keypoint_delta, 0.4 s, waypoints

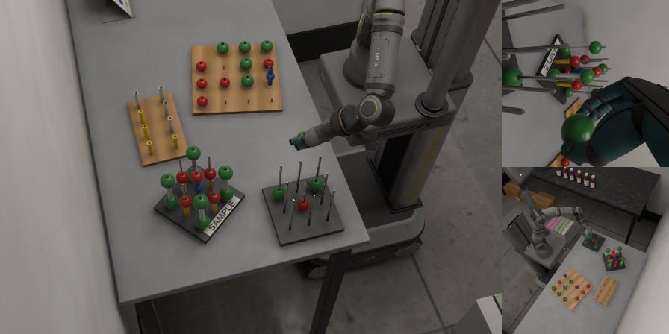R 144 1280 901, -27 81 51, -88 0 -47, 31, tips 13 17 104, 18 61 105, 4 61 105. Base. Camera 1484, 1 84 54, 100 -1 0

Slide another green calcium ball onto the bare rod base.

R588510394438501470482501462t501514497i499491498m500495498 B500500500
